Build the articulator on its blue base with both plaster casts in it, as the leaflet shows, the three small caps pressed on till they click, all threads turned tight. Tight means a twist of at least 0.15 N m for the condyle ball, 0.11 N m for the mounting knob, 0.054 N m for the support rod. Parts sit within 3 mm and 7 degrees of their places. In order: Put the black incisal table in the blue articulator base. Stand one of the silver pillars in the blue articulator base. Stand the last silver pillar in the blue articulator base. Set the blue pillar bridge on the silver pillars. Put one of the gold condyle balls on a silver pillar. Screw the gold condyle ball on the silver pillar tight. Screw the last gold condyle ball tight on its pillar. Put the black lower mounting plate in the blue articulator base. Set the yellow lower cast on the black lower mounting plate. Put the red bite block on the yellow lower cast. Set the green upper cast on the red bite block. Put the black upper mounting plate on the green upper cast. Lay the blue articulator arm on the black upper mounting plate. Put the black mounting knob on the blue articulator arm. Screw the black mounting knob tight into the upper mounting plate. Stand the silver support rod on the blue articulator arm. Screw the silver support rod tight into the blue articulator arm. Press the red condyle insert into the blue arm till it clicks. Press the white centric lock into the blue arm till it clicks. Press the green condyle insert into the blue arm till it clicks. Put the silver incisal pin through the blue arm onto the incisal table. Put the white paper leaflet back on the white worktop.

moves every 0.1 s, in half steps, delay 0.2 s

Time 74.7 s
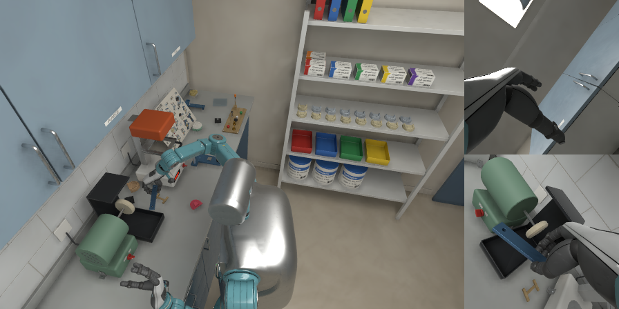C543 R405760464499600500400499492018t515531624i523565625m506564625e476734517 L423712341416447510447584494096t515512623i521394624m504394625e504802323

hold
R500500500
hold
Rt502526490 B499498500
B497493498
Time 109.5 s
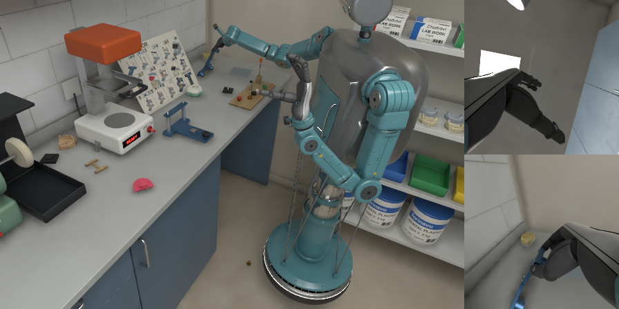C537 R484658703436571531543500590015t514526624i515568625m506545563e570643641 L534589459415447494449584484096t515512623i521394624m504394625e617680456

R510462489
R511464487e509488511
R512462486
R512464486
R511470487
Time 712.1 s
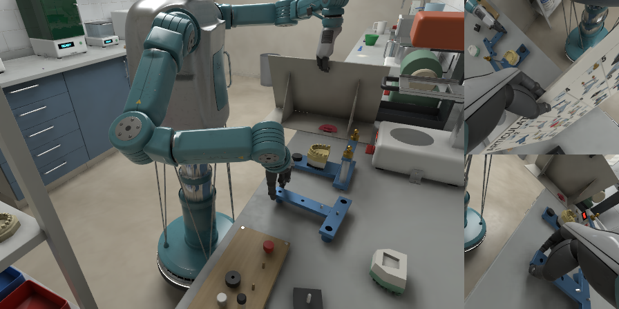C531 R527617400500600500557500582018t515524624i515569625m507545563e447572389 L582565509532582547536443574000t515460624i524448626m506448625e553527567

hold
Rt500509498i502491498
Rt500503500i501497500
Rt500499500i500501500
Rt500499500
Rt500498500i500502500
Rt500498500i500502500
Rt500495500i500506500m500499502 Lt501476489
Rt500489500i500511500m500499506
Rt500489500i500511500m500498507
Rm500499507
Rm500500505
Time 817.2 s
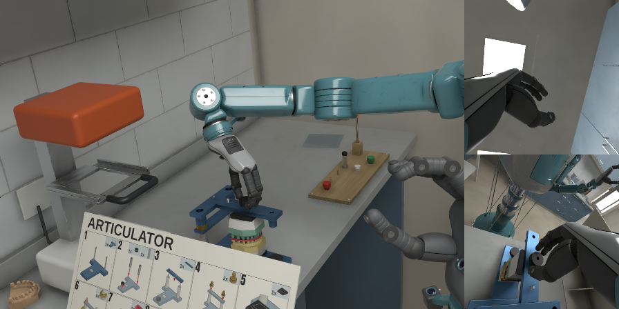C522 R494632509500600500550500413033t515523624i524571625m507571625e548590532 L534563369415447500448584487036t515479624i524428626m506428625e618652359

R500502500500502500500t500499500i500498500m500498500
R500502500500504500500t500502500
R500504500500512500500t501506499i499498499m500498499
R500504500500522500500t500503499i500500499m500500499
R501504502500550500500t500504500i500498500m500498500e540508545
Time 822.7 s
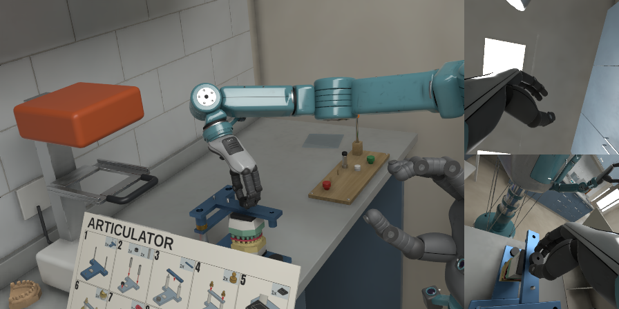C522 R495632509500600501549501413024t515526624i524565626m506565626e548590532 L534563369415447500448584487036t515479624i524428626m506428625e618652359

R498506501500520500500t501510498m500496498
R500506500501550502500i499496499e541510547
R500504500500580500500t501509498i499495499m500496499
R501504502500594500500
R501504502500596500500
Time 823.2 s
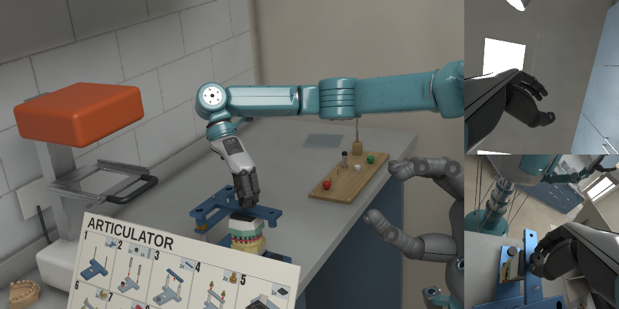C522 R494632509500600501523501403023t515527624i524565625m506565625e556592542 L534563369415447500448584487036t515479624i524428626m506428625e618652358

R500504500498596501500e579488559
R500504500498596501500
R501504502498594501500
R500504500498592501500
R502504499498592501500
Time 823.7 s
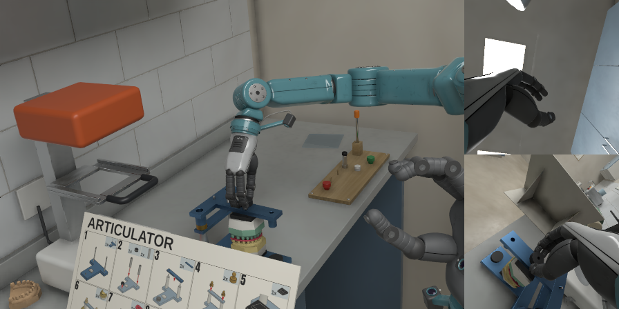C522 R495632509500600501439501421022t515527624i524564625m506565625e574589556 L534563369415447500448584487036t515479624i524428626m506428625e618652358

R502504499500592500500
R500504500500592500500
R500504500500596500500
R500504500500598500500
R499504498501594502500
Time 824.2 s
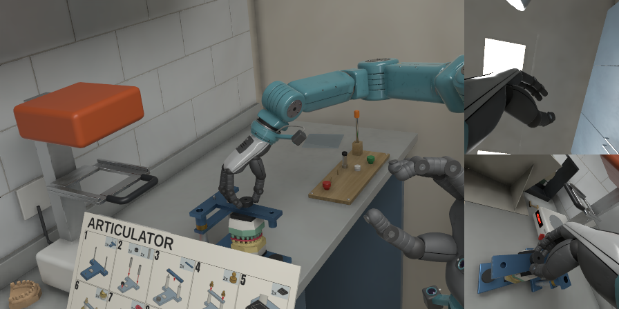C522 R495632509501600500400501494022t515527624i524564625m506565625e575590556 L534563369415447500448584487036t515479624i524428626m506428625e618652359

R499502498501564502500e457514471
hold
R500502500502506499500
Rt503510498
hold
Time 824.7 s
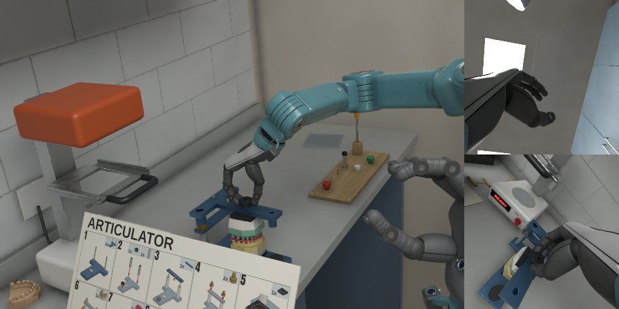C522 R495632509500600500412500548022t514527624i524564625m506565625e567593550 L534563369415447500448584487036t515479624i524428626m506428625e618652359

Rt502508498i500496499
R500500500t501503500i500498500m500498500
R500498500t499500500i500501500m500501500
R500496500500494500500t500499500m500501500
R500496500500488500500t500498500i500502500m500502500
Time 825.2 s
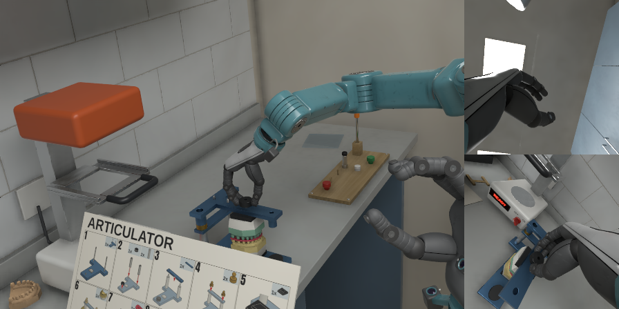C522 R495632509500600500412500548024t515526624i524565625m506565625e567593550 L534563369415447500448584487036t515479624i524428626m506428625e618652359

R500494500500478500500t500498500i500502500m500502500
R500494500500468500500t500497500i500504500m500504500
R500496500500444500500i500504500m500504500
R500498500499418498500
R501500502497406500500i500502500m500502500
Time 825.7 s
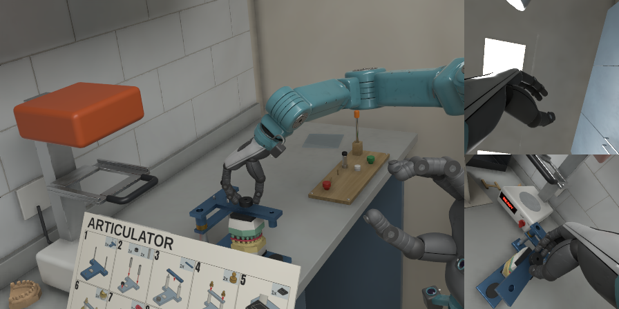C522 R495631509501600501404500529031t515523624i524569625m506569625e572591554 L534563369415447500448584487036t515479624i524428626m506428625e618652359

R500500503498404501500
R500498503498406501500
R498498501498406501500
R498500501498404501500
R497500500500402500500
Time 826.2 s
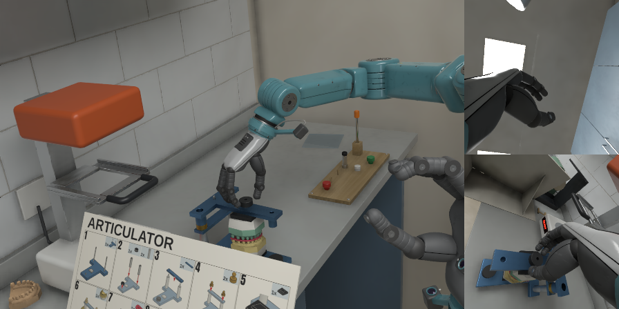C522 R495631509501600501416501446034t515522624i524572625m506572625e576588557 L534563369415447500448584487036t515479624i524428626m506428625e618652359

R499500498500400500500e434512459
R499500498500400500500
R500500500500400500500
R500500500502400499500
R500500500502416499500
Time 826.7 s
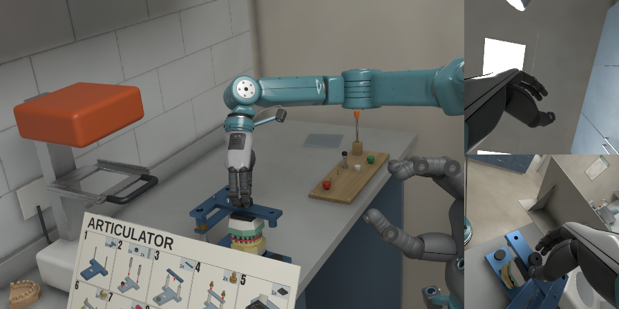C522 R494631509499600500492500400034t515522624i524572625m506572625e559592545 L534563369415447500448584487036t515479624i524428626m506428625e618652359

R500502497502440499500
R502504499504464499500
R501504502504482499500
R500504503502492499500
hold
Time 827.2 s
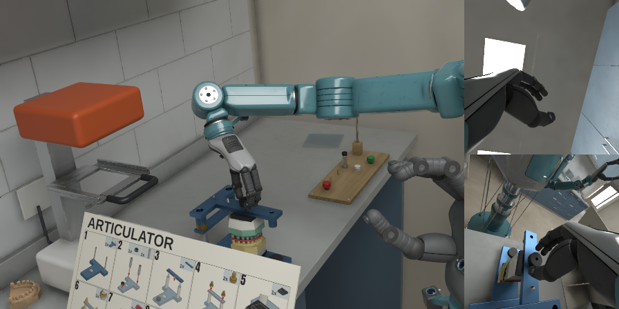C522 R495631509500600500548500412034t515522624i524572625m506572625e548590533 L534563369415447500448584487036t515479624i524428626m506428625e618652359

hold
Rt501501500m500499500
R500500497t501505500i500495500m500495500
R500502497501500502500m500495500
Rt500505500i500495500m500495500
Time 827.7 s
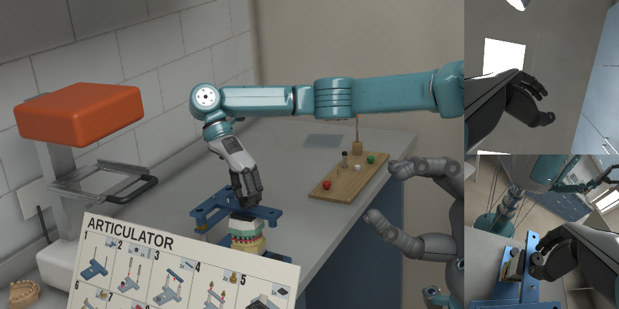C522 R495632509500600500550500413032t515524624i524570625m506570625e548590532 L534563369415447500448584487036t515479624i524428626m506428625e618652359

Rt500499500m500498500
R500502500500502500500t500503499m500499499
R500504500500506500500t500507498i499498499m500498498
R500504500500510500500m500498499
R500504500500520500500t501507499i499497500m500497500
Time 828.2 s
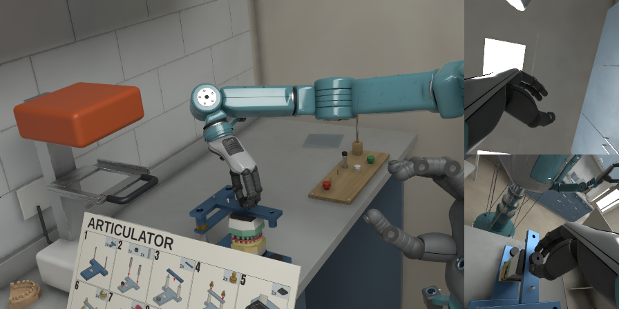C522 R494632509500600501548501412024t515527624i524566625m506565624e548590533 L534563369415447500448584487036t515479624i524428626m506428625e618652359

R502504499500550500500i500497500e540508545
R500504500500580500500t501507499i500496499m500497499
R501504502498594501500t501509498
R503504500498596501500m500497499
R503504500498596501500t502509498
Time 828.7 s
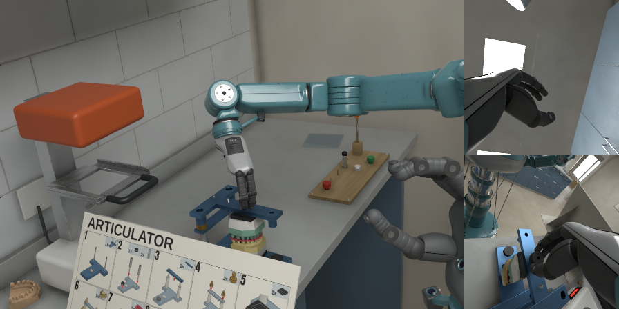C522 R494632509499600501497501400022t515528624i524565625m507564625e560592545 L534563369415447500448584487036t515479624i524428626m506428625e618652358

R502504499498596501500i499496499e572478549
R502504499498594501500
R502504499497592500500
R502504499498592501500
R500504497498592501500
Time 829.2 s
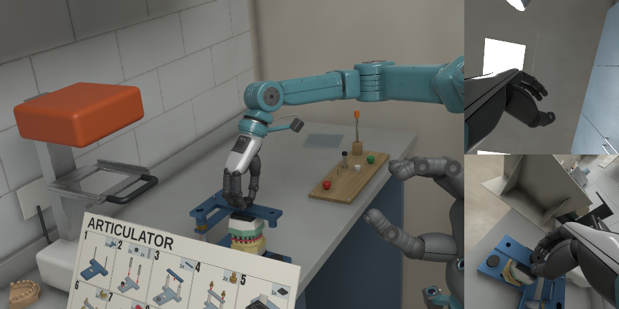C522 R495632509500600501421501439022t514528624i524565625m507565625e576588557 L534563369415447500448584487036t515479624i524428626m506428625e618652359

R500504497498594501500
R500504497498596501500
R499504498501596502500
R499502498501594502500
R499502498501564502500
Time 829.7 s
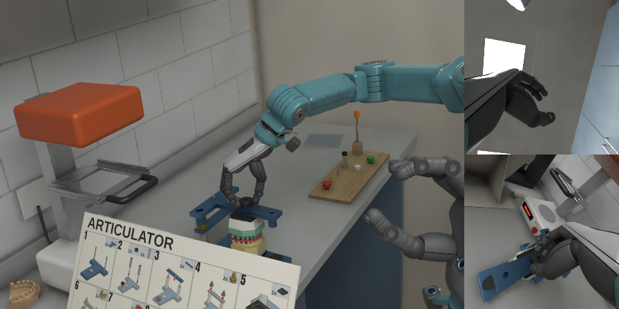C522 R495633509500600500402500521022t514528624i524566625m507565625e572591554 L534563369415447500448584487036t515479624i524428626m506428625e618652359

R499502498501526502500
hold
hold
R499500498t503507498
R499498498t501503500i500498500m500498500
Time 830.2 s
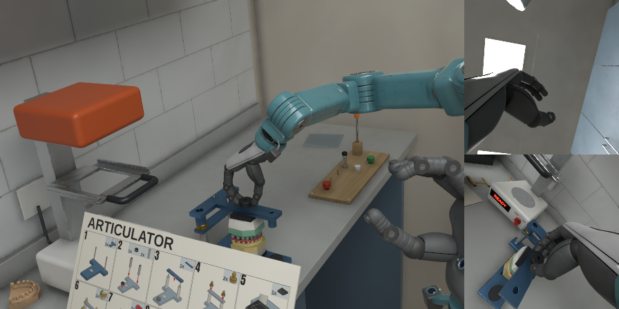C522 R495632509499600500412499548022t514528624i524566625m507565625e567593551 L534563369415447500448584487036t515479624i524428626m506428625e618652359

R500496500500494500500t500499500i500501500m500501500
R500494500500486500500t500499500i500501500m500501500
R500492500500476500500t500498500i500502500m500502500
R500492500500464500500t500498500i500502500m500502500
R500496500499438498500t500497500i500503500m500504500
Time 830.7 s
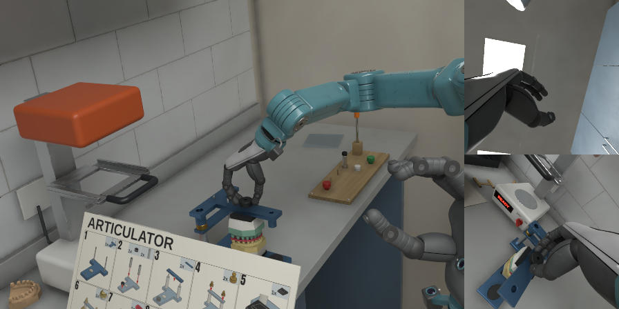C522 R495631509499600500408499538026t514526624i524568625m507567625e569592552 L534563369415447500448584487036t515479624i524428626m506428625e618652359

R500500500499414498500m500503499
R501500502500406500500m500503500
R500500503500406500500t500498500i500501500
R498500501500406500500t501498500i500501500
R498500501498406501500e485498493
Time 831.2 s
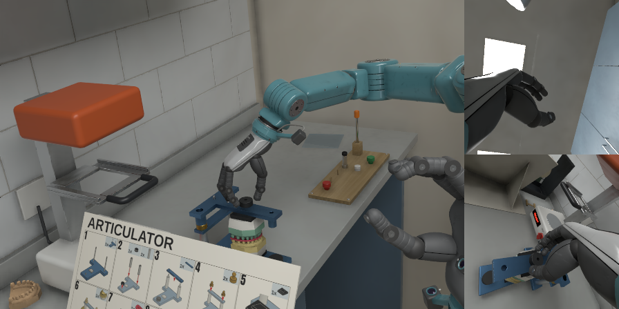C522 R495631509500600501406501466032t514523624i524571625m507571625e577588557 L534563369415447500448584487036t515479624i524428626m506428625e618652359

R498500501498404501500
R498500501500400500500
R499500498500400500500
R499500498500400500500
R500500500502400499500
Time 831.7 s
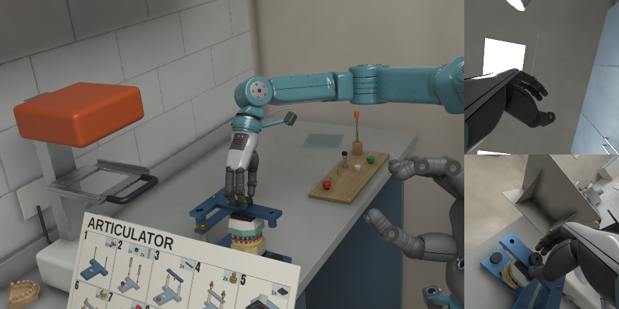C522 R495631509499600500469500405034t515522624i524571625m507572625e567591551 L534563369415447500448584487036t515479624i524428626m506428625e618652359

R502500499502402499500
R502502499502420499500
R500502500503446498500
R501504502504468499500
R501504502503482500500
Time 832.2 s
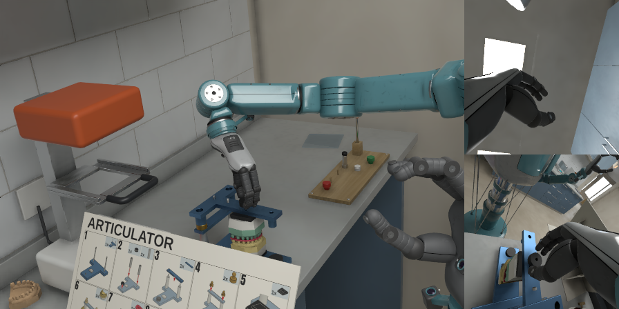C522 R495631509500600499543499410034t515522624i524571625m507572625e550590534 L534563369415447500448584487036t515479624i524428626m506428625e618652359

R500504500
hold
hold
Rt500501500i500498500m500498500
R501502502t500504500i500495500m500495500
Ri500495500m500495500
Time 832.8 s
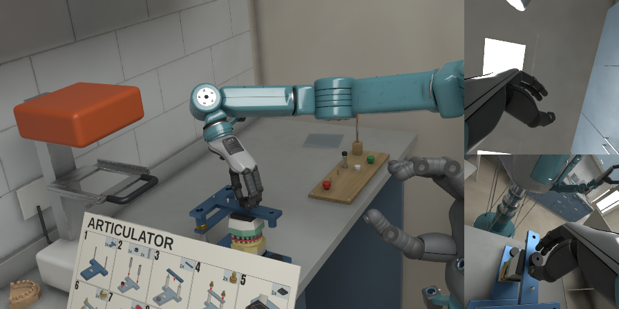C522 R495632509500600500550500414034t515522624i524571625m507572625e548590532 L534563369415447500448584487036t515479624i524428626m506428625e618652359

R500502503499502498500t500504500i500495500m500495500
R498502501499504498500t500503500i500496500m500496500
R500502500500506500500t500503501i500499500m500499500
R500504500500510500500t500502499i499498499m500498499
R500506500500520500500t500506499i499497499m500497499
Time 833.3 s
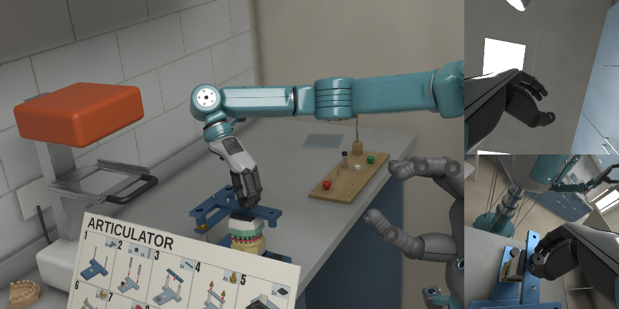C522 R495632509500600500549500413024t515526624i524565626m507566626e548590533 L534563369415447500448584487036t515479624i524428626m506428625e618652359

R500506500500550500500t501510497i499495499m499495498e541506547
R501504502501580502500
R501504502500594500500t501510498i499494499m500495499
R501502502500596500500m500495499
R500502500500596500500t502509498
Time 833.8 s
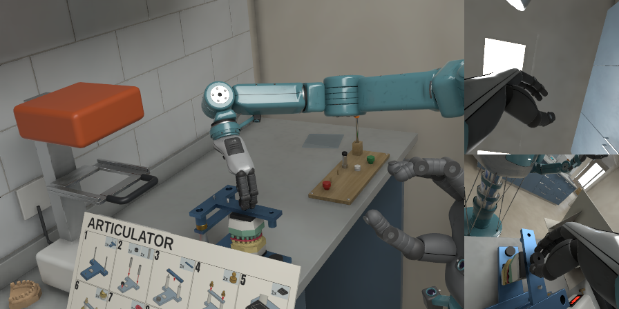C522 R495633509500600501506501400022t515527624i524565625m506565625e560592546 L534563369415447500448584487036t515479624i524428626m506428625e618652358

R501504502498596501500
R501504502498596501500
R503504500498594501500
R502504499498592501500
R502504499500590500500
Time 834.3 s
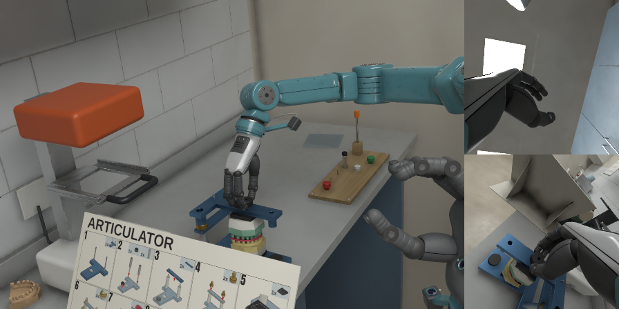C522 R495633509500600501426501433022t515527624i524564626m506564625e576589557 L534563369415447500448584487036t515479624i524428626m506428625e618652359

R502504499500592500500e489500495
R502504499500596500500
R502504499500596500500
R500504500500594500500
R500502500501566502500
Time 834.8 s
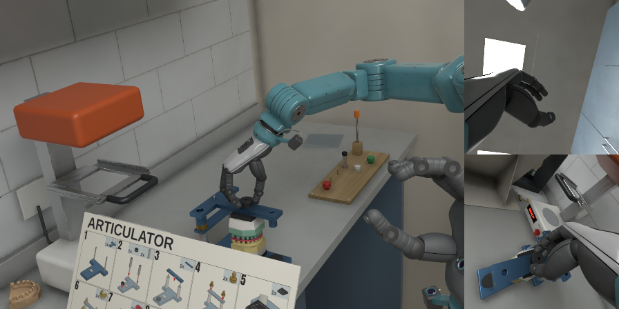C522 R495633509500600500401500512022t515527624i524564626m506564625e573590555 L534563369415447500448584487036t515479624i524428626m506428625e618652359

R502502499503528500500
hold
hold
R500500500t501508498i499495498m500496498
R500498500499498498500t501503499i500498499m500498499
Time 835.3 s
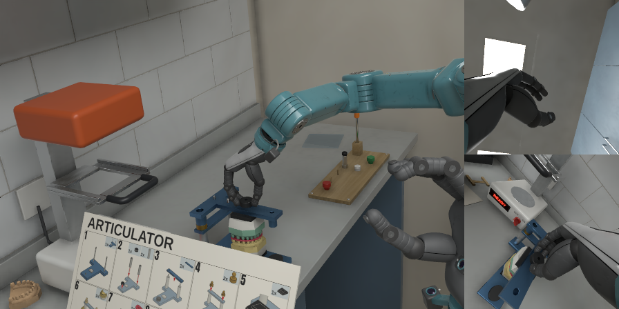C522 R495633509499600500412499548022t515527624i524565626m506564625e567593551 L534563369415447500448584487036t515479624i524428626m506428625e618652359

R502496499499492498500t500499500i500501500m500501500
R502494499500486500500t500499500m500501500
R500492500501478502500t500498500i500502500m500502500
R500492500500464500500t500498500i500502500m500502500
R500496500499438498500t500496500i500505500m500505500
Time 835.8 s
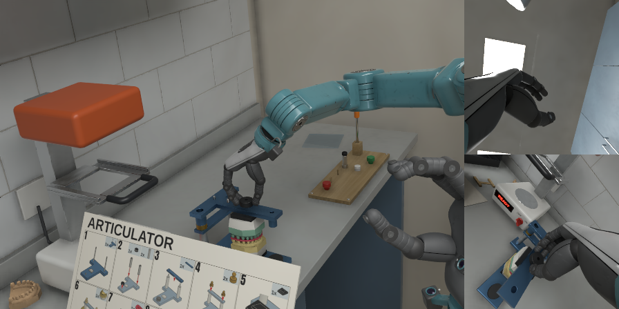C522 R495632509500600501408500539026t515526624i524567626m506567626e569592552 L534563369415447500448584487036t515479624i524428626m506428625e618652359

R500500500499414498500t500497500i500505500m500505500
R501500502498406501500
R500498503498404501500i500501500
R498498501498406501500
R497498502498406501500
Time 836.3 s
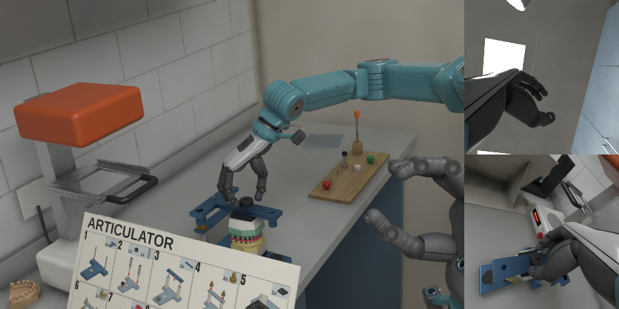C522 R495631509501600501406501465035t515522624i524572626m506572626e578588557 L534563369415447500448584487036t515479624i524428626m506428625e618652358

R498500501500404500500e464508481
R499500498500402500500
R499500498500400500500
R500500500500400500500
R500500500500400500500
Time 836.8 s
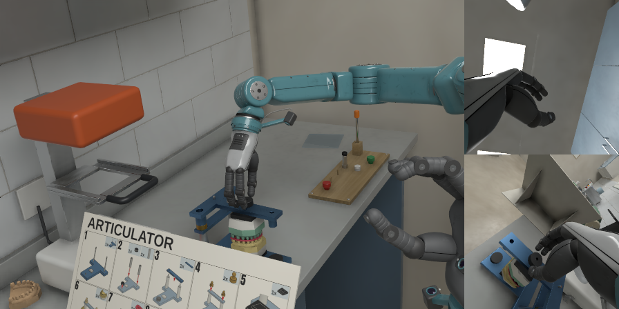C522 R495631509500600501468501405035t515522624i524572626m506572626e567591551 L534563369415447500448584487036t515479624i524428626m506428625e618652359

R499500498500402500500
R499500498502420499500m500499500
R500502500503446498500
R501504502504468499500
R501506502503484500500
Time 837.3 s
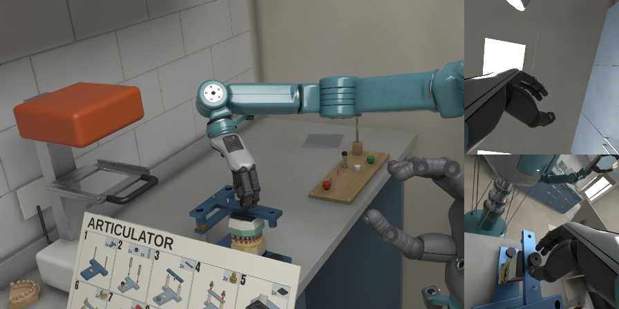C522 R495631509500600499543499410035t515522624i524572626m506572626e549590534 L534563369415447500448584487036t515479624i524428626m506428625e618652359

R500504500502492499500
hold
hold
hold
R500502500501502502500t500501501i500497500m500498500
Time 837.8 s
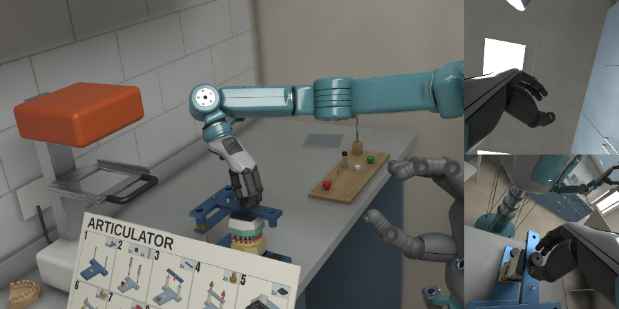C522 R495632509501600500551500414035t515522624i524572626m506571626e548590532 L534563369415447500448584487036t515479624i524428626m506428625e618652359

Rt500504501i500494500m500494500
R503502500498502501500i500494500
R503502500498502501500t500506500i500494500m500494500
R501502502500504500500t501504499i500498499m500498499
R500502500500506500500t501507498i499497499m500497498e503494508
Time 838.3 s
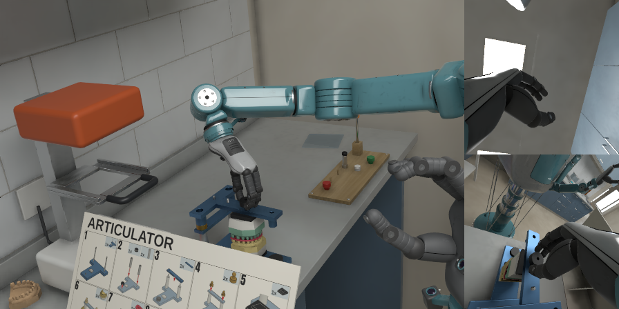C522 R495632509499600500549500413025t515526625i524565626m506566626e549590533 L534563369415447500448584487036t515479624i524428626m506428625e618652359

R500504500500510500500t501511497i499496499m500496498
R500504500500520500500i499495499m500495498
R500504500500550500500
R500504500500580500500t501510498
R501504502500594500500
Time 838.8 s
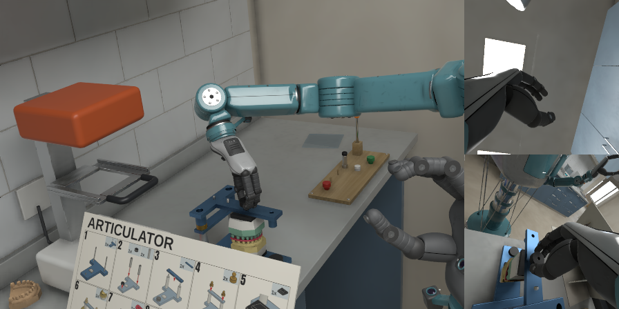C522 R495633509499600501530501405022t515527624i524564625m506565625e553591538 L534563369415447500448584487036t515479624i524428626m506428625e618652359

R501504502498596501500
R501502502498596501500
R501504502498596501500e571478548
R503504500498596501500
R502502499498594501500
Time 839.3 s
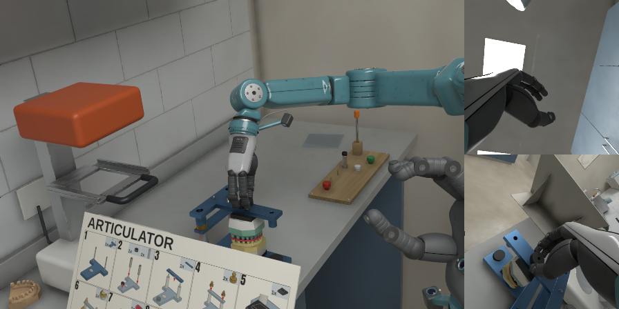C522 R495633509500600501446501416022t514528624i524564625m506565625e572590554 L534563369415447500448584487036t515479624i524428626m506428625e618652358

R502504499497592500500
R502504499498590501500
R502504499498592501500
R502504499500596500500
R500504500500598500500
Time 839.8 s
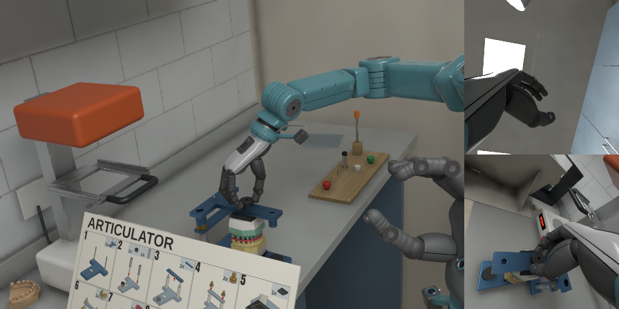C522 R495633509500600500401500486022t514528624i524565625m506565625e577588557 L534563369415447500448584487036t515479624i524428626m506428625e618652359

R499502498500594500500
R502502499501564502500
R502502499501528502500
hold
hold
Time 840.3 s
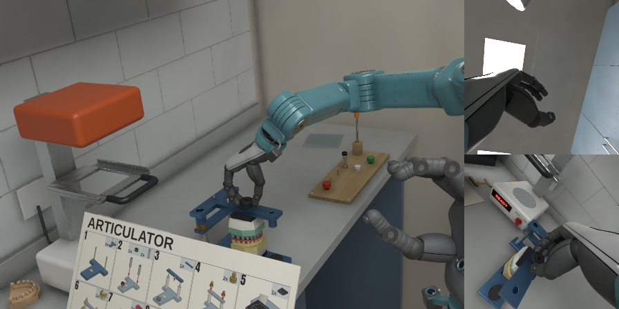C522 R495633509499600500413499549022t514528624i524565625m506566625e568593551 L534563369415447500448584487036t515479624i524428626m506428625e618652359

R500500500t502508498m500495499
R500496500502498499500t501503499i500498499m500498499
R500496500502492499500t500499500i500501500m500501500
R499494498500486500500i500501500
R502492499500476500500t500499500i500502500m500502500
R500492500500464500500t500498500i500502500m500502500
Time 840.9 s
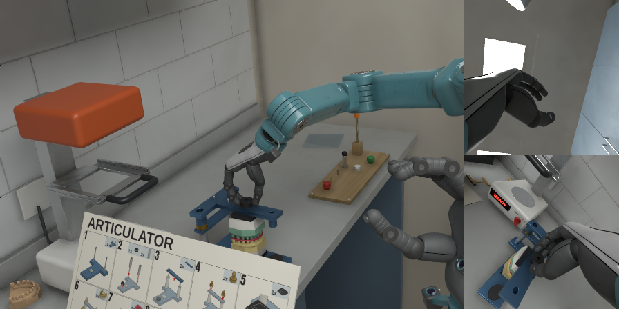C522 R495632509500600501411499545025t514527624i524566625m506567625e568593551 L534563369415447500448584487036t515479624i524428626m506428625e618652359

R500496500500438500500t500495500i500505500m500504500
R501500502499414498500e545472529
R501500502499406498500
R500498503498406501500t501499500
R498500501498406501500
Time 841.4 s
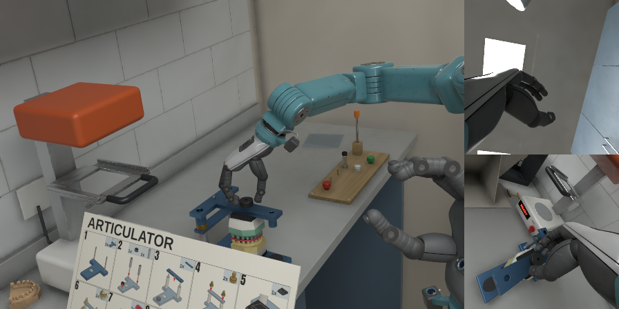C522 R495631509501600501400501492034t514522624i524571625m506571625e577588557 L534563369415447500448584487036t515479624i524428626m506428625e618652358

R498500501498408501500
R498500501500408500500
R498500501500404500500
R497500500500400500500
R499500498500400500500
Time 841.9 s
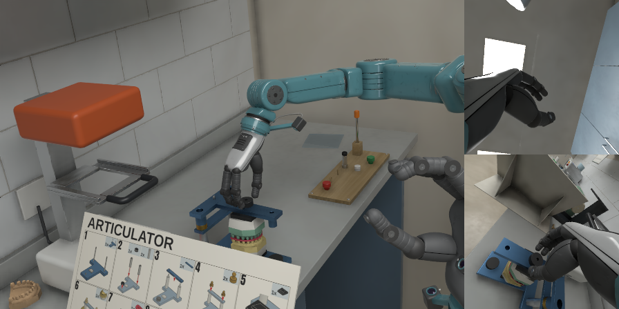C522 R495631509500600501442500419035t515522624i524572625m506572625e572590554 L534563369415447500448584487036t515479624i524428626m506428625e618652359

R500500500502400499500
R500500500502400499500e419490428
R502502499502418499500
R502502499503444500500
R501504502503468500500
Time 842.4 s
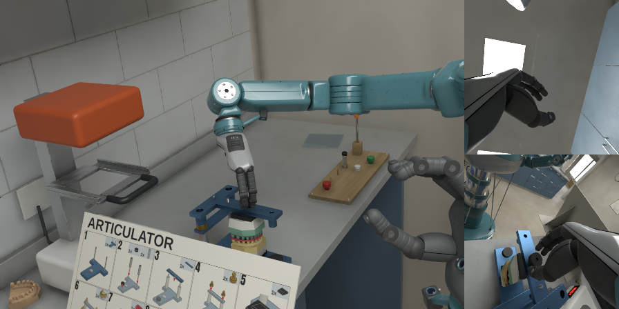C522 R495631509499600499529499404035t515522624i524572625m506572625e552590538 L534563369415447500448584487036t515479624i524428626m506428625e618652359

R498504501503482500500
hold
R500502500502498499500
hold
hold
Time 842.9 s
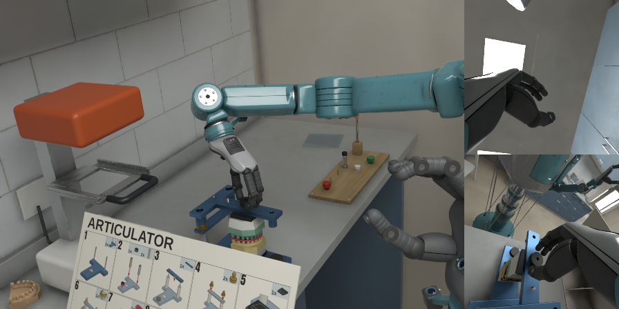C522 R495632509499600500550500413035t515522624i524572625m506572625e549589533 L534563369415447500448584487036t515479624i524428626m506428625e618652359

Rt500501500i500499500m500499500
Rt500505500i500495500m500495500
R500502500i500495500
Rt500505500i500495500m500495500
R500502500502502499500t500501500i500499500m500499500
R500502500502506499500t500504499i500499499m500499499
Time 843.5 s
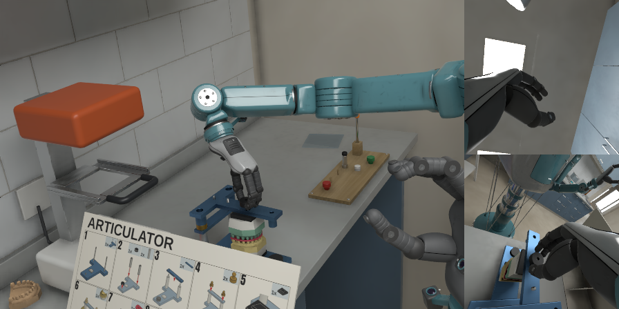C522 R495632509499600500550500413026t515526624i524567625m506567625e549589533 L534563369415447500448584487036t515479624i524428626m506428625e618652359

R499504498500510500500t501508498i499497499m500498499
R500504500497520500500
R500504500500550500500t501508498i499496499m500496499
R502504499500580500500t501508498e565510567
R503502500500594500500t501508498i500496499m500496499
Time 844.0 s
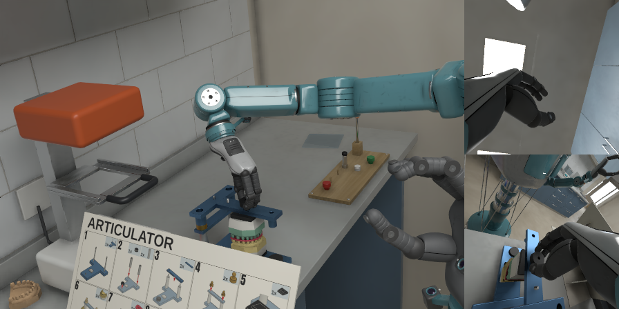C522 R495633509500600501531501405023t515528624i523565625m506566625e553591538 L534563369415447500448584487036t515479624i524428626m506428625e618652359

R501502502498596501500t501509498
R500502500498596501500
R502502499498596501500
R502502499498594501500
R502502499498592501500
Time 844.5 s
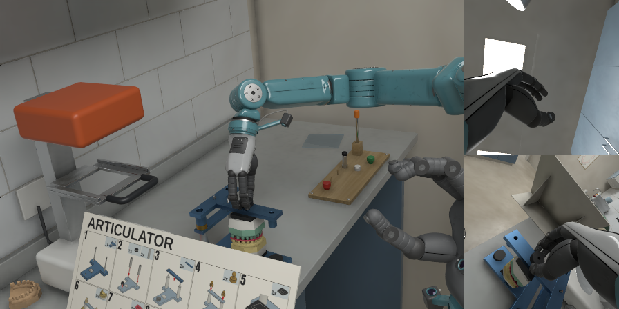C522 R495633509500600501446501416022t515528624i524565625m506565625e572590554 L534563369415447500448584487036t515479624i524428626m506428625e618652358

R502504499498592501500
R502502499500592500500
R500502500500592500500
R499504498500594500500e470508485
R499502498500596500500
